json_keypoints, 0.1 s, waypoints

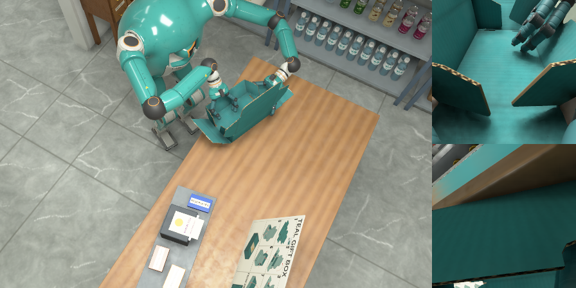R 495 -26 23, 57 0 -82, 12 99 8, 60, tips 0 -39 146, 12 38 146, -12 38 147. L 531 117 27, 4 -93 -35, -100 -3 -4, 126, tips 0 94 133, 12 -102 129, -12 -95 134. Base. Camera 1151 -694 1572, -32 31 -89, 63 78 4
{"right": {"points": [426.5, -25.9, 121.3, 490.0, -66.1, 19.5, 499.7, 13.2, 25.7], "thumb": [0.0, -39.2, 145.7], "index": [11.5, 37.9, 146.5], "middle": [-11.5, 38.0, 146.9]}, "left": {"points": [526.3, 228.8, 69.0, 458.2, 114.5, 23.7, 604.1, 118.8, 29.5], "thumb": [0.0, 94.3, 132.8], "index": [11.5, -102.1, 128.7], "middle": [-11.5, -94.6, 133.9]}, "base": [0.0, 0.0, 0.000]}

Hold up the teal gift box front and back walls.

{"right": {"points": [443.4, -28.7, 118.7, 490.8, -70.5, 8.4, 501.1, 12.5, 13.2], "thumb": [0.0, -40.9, 145.8], "index": [11.5, 42.9, 147.4], "middle": [-11.5, 37.5, 146.9]}, "left": {"points": [531.0, 229.0, 71.4, 461.2, 115.5, 26.9, 607.2, 118.5, 30.2], "thumb": [0.0, 91.3, 134.8], "index": [11.5, -93.1, 134.7], "middle": [-11.5, -88.6, 136.9]}, "base": [0.0, -0.1, 0.000]}
